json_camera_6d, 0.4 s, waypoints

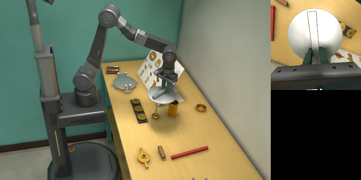R 170 -2 1580, -4 81 58, -71 -43 56, 20. Base. Camera 1153, 4 -81 -58
{"arm": {"position": [0.170, -0.002, 1.580], "rotation": [-0.707, 0.389, -0.591, -0.707, -0.430, 0.562], "gripper": 0.020}, "base": [0.000, 0.000, 0.000]}

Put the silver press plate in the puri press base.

{"arm": {"position": [0.093, -0.069, 1.681], "rotation": [-0.379, 0.529, -0.759, -0.924, -0.249, 0.289], "gripper": 0.000}, "base": [0.000, 0.000, 0.000]}
